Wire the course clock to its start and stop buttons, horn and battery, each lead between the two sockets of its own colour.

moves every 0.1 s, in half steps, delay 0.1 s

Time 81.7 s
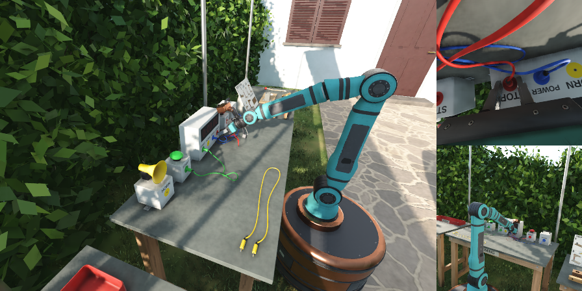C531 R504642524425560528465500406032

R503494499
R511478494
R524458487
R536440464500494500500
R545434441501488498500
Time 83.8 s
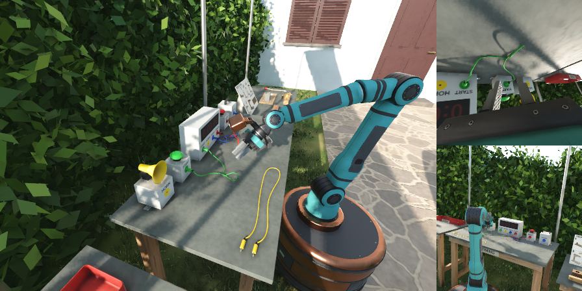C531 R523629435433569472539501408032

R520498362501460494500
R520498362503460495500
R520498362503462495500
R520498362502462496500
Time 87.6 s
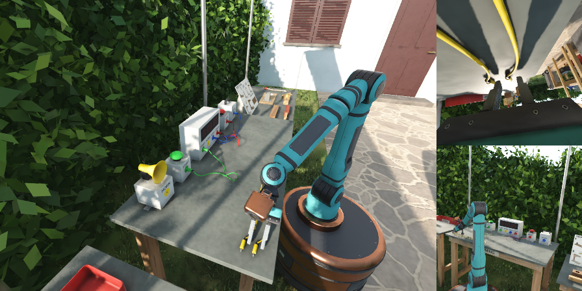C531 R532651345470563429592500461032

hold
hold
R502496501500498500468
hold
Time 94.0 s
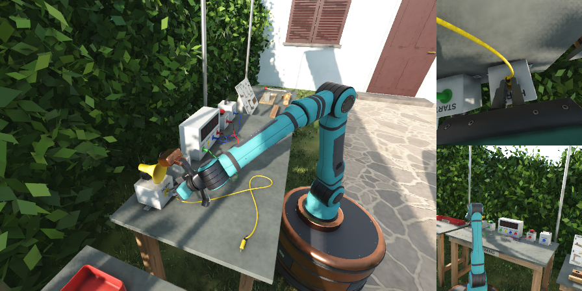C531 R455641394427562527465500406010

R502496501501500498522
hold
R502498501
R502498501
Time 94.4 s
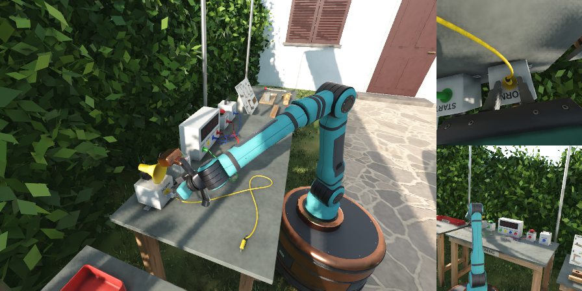C531 R455641394427563527465500406032

R504494502
R512478497
R527460490
R547444480498488499500
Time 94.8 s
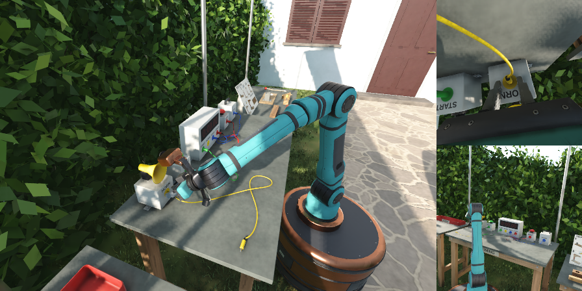C531 R457639394427563527465500406032

R561438473499476497500
R572444467497466497500
R575460462498458495500
R575478457498456495500
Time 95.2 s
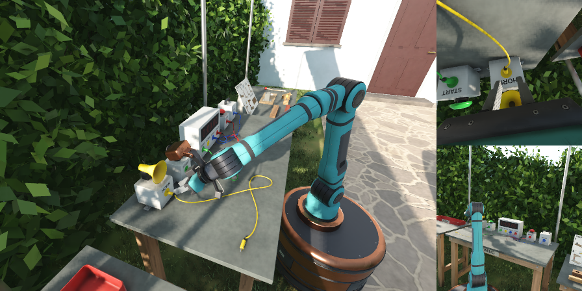C531 R468630388425565514482500402032

R572488458498454495500
R569494459500454496500
R567496460501454494500
R565496460501454494500
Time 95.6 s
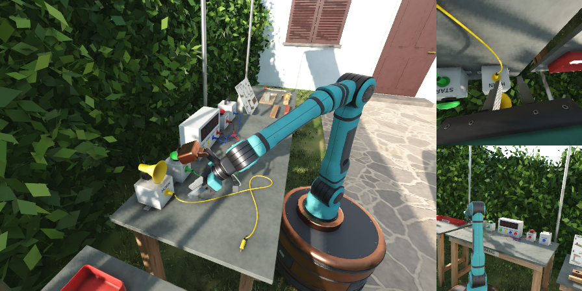C531 R480629381426567493510501400032

R564496461499454493500
R563496463501454494500
R563496463500454496500
R563496463501454494500
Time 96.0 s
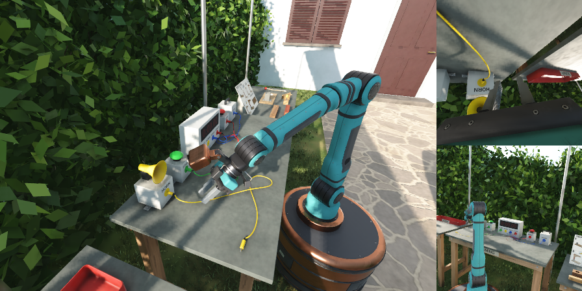C531 R491628374433570474537501407032

R563498463501454494500
R563498463501454494500
R564500461503454495500
R567500460503452495500
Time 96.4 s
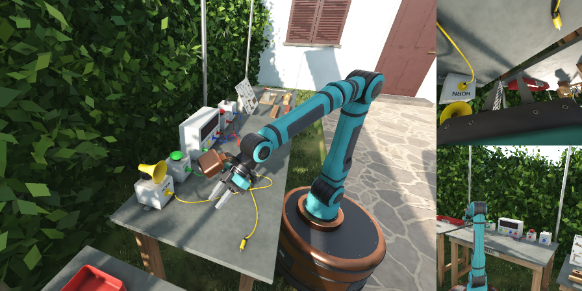C531 R501629367445572458560500420032

R568504459503452495500
R570508458503452495500
R573512457504454495500
R576518456504456495500
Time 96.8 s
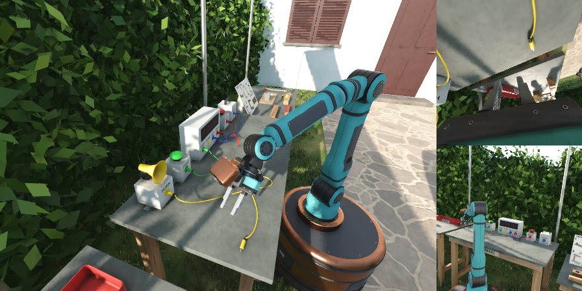C531 R513630360460575447580501441032

R573524457504458495500
R556526460502466496500
R539526463502476496500
R520522472
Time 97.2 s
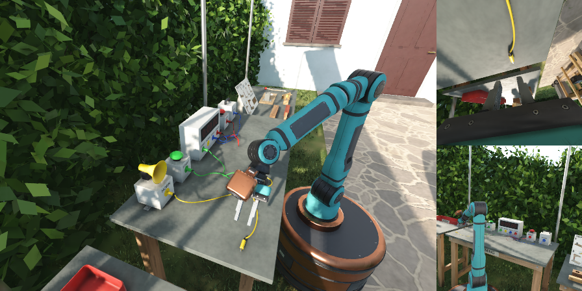C531 R523635353473576441591500459032

R507514481
R500508491
R500502496
hold
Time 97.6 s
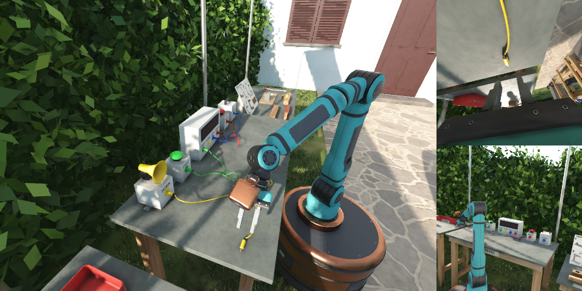C531 R523637350475577441592500461032

hold
hold
R501512498491500505500
R501526498483500508500
R499540497474500512500
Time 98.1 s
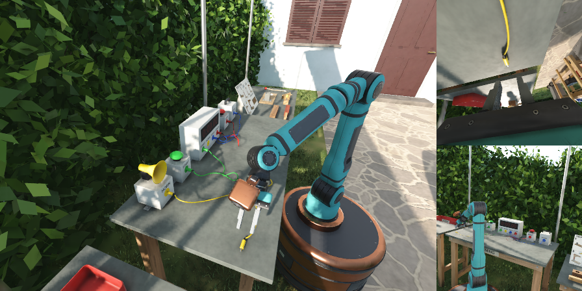C531 R523638349474575439592500461032

R499544497470500513500
R498548499474500512500
R499548502481500509500
R502540501489500506500
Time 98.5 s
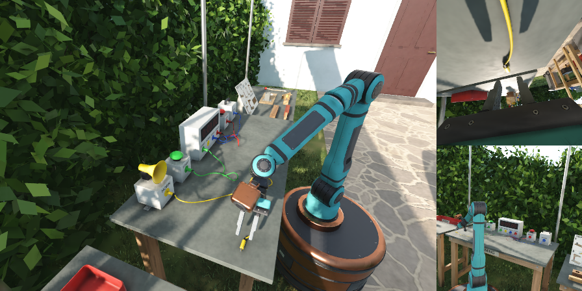C531 R523647349469562428592500461032

R502530501
R502516501
R502506501
hold
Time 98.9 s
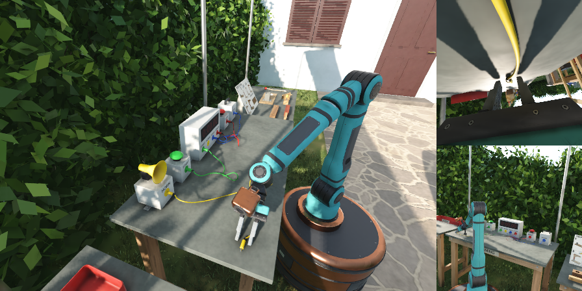C531 R523652349469559426592500461032

hold
R502498501500500500468
hold
hold
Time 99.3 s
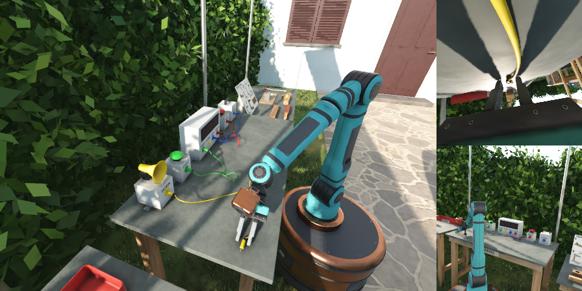C531 R523652349468559426592500461011

hold
R504494502
R502476505
R500454513500502500500
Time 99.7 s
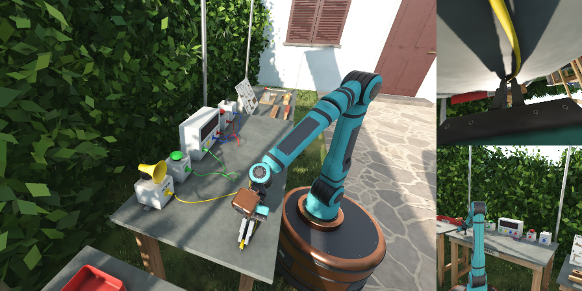C531 R523651349469559426592500461010

R497426525500506500500
R498410539500514500500
R496408562500522500500
R494418585501528503500
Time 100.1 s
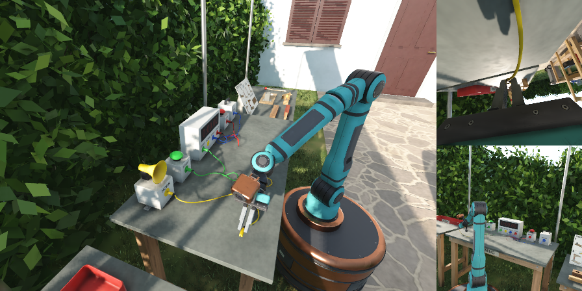C531 R522638355464559428589500455010

R491444610501532503500
R489470625499536502500
R490490632500538500500
R489500634500542500500
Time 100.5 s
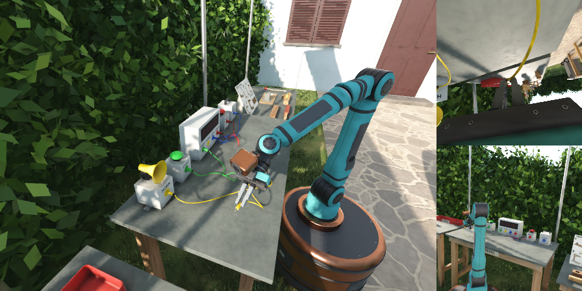C531 R520631376450559437578500438010

R490502636502542501500
R490502636502544501500
R490502636502546501500
R491502635502546501500
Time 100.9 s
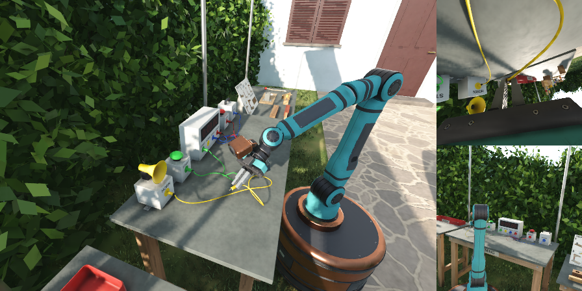C531 R518631399435559452560500420010

R492502633502546501500
R490502632503546499500
R489502634503546499500
R489504634502546501500
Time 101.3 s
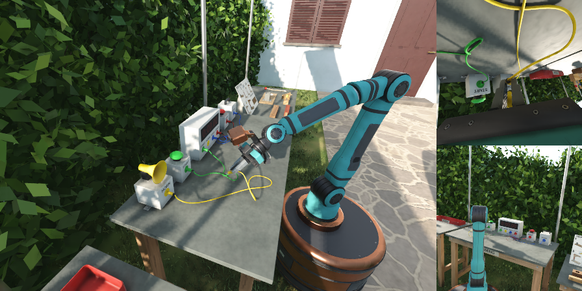C531 R516632422425559471536500407010

R488502635502546501500
R490502636502546501500
R489502638502546501500
R490504641502546501500
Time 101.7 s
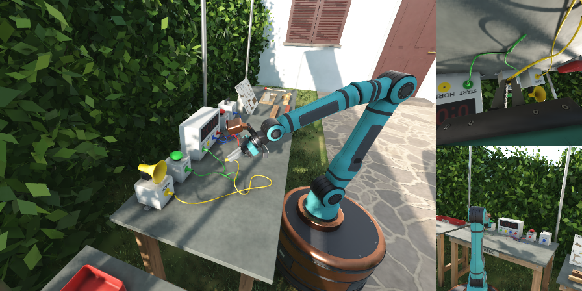C531 R514632445420559492510500400010

R490502641502544501500
R488502640503542499500
R483506637501540498500
R475512634501538498500
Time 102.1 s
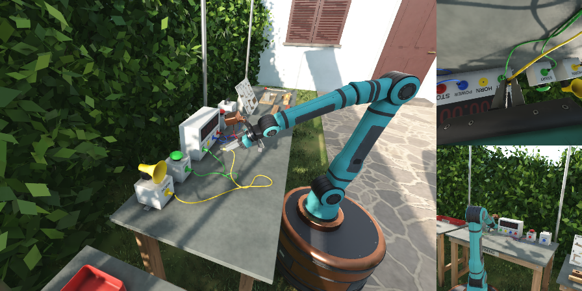C531 R511633469420559512485500401010

R460524616502534501500
R445536591502530501500
R439538560502520501500
R445532538502512501500
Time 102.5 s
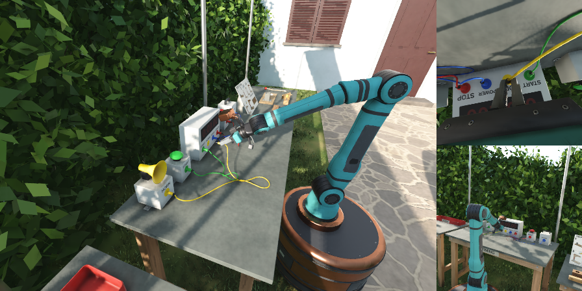C531 R503638487424559526467500406010

R462518520502506501500
R475508511
R486500507
R491500505
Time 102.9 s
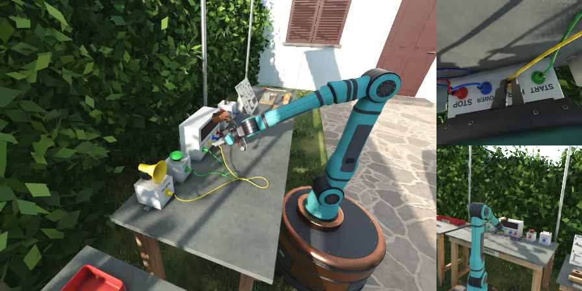C531 R497641489424559529465500406010

hold
R500498500
hold
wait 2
R497498501498500499500
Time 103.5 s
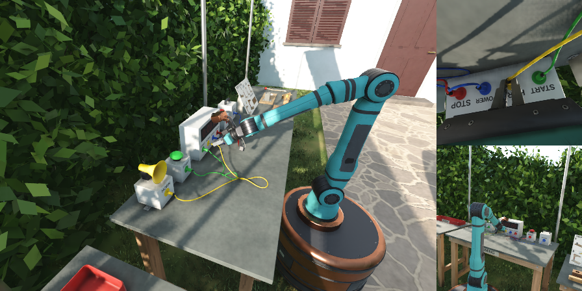C531 R496641490424559529465500406010

R493498501
R489498504
R487498505
R486498507
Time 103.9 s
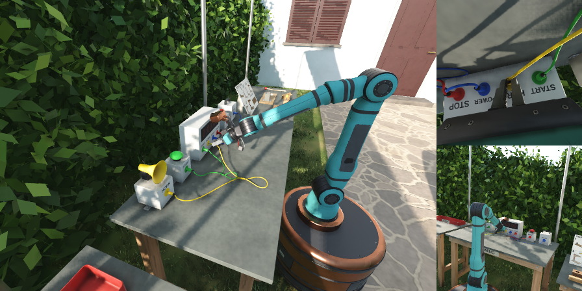C531 R495641490425560528465500406010

R484498506
R481498507
R479498508
R476498509
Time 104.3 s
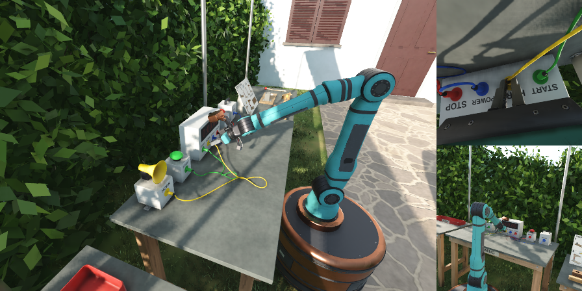C531 R493641491425560528464500407010

R473498510
hold
R481498509
hold
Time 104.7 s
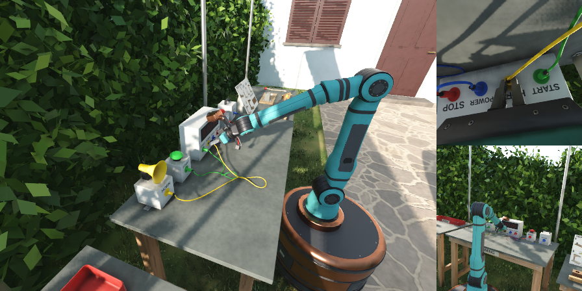C531 R491641491426561528464500407011

hold
R491498505
R497498501
R503498499
R507498499
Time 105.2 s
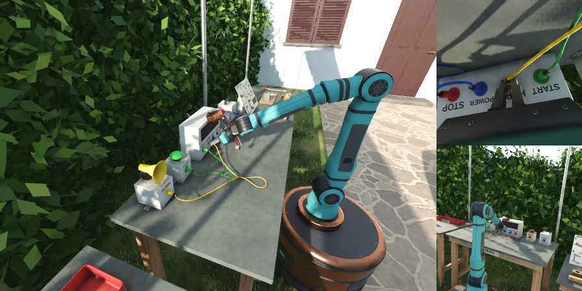C531 R491641491425560528465500406010

hold
hold
R503496499
R500496500500500500522
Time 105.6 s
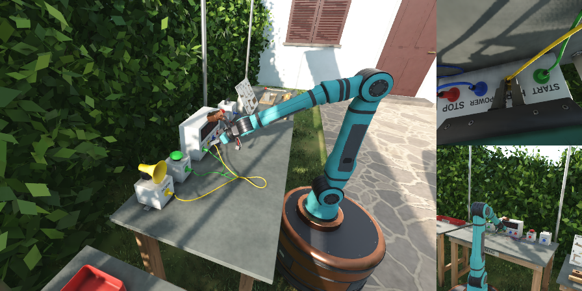C531 R491641491425559528465500406010

hold
hold
R502498501
R504496500
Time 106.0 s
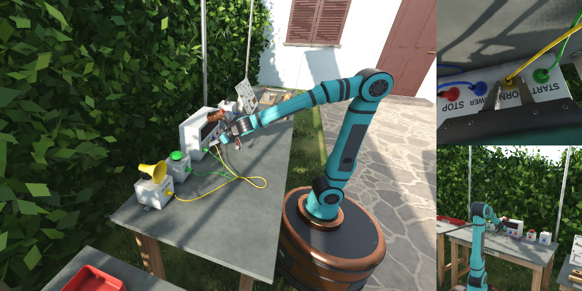C531 R491641491425559528465500406032

R512482497
R523462493
R541438488
R555424486500500500513
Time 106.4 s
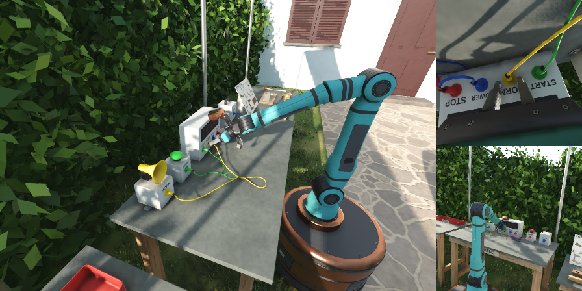C531 R494636490425559528465500406032

R568414485498500495500
R579412486496500489516
R587414488493500486500
R594418488493500481513
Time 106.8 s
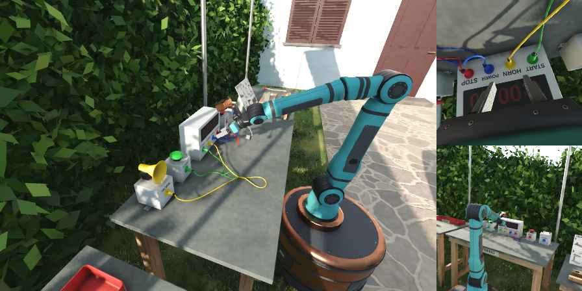C531 R507621488428563527465500406058

R595420491492500479500
R595422491492500479513
R586430491493500481500
R574440492494500484513
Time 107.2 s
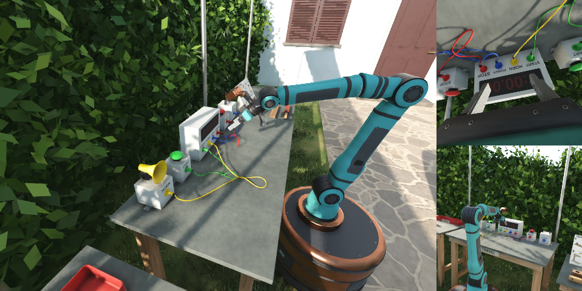C531 R523608486436573524465500406084

R554456497496500489500
R537470497497500492513
R523482498
R514486498
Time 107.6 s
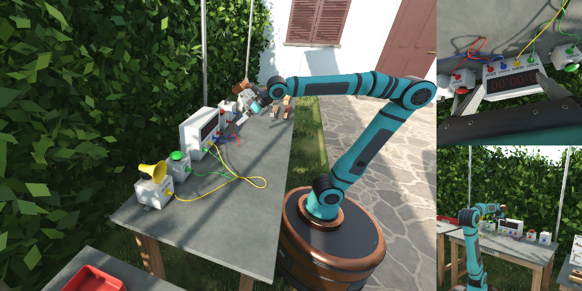C531 R531602486440577522465500406110

hold
hold
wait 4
R502498496
hold
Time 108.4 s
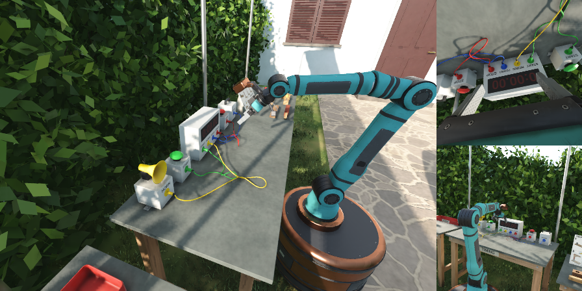C531 R532601486440577522465500406110

hold
hold
hold
hold
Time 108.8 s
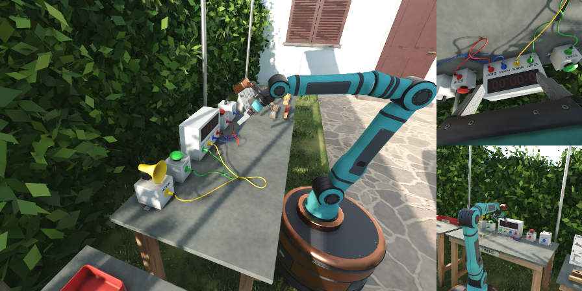C531 R532601485440577522465500406110

hold
hold
hold
hold
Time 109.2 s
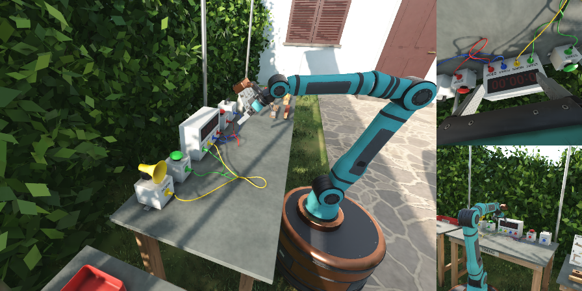C531 R532601485440577522465500406110

done
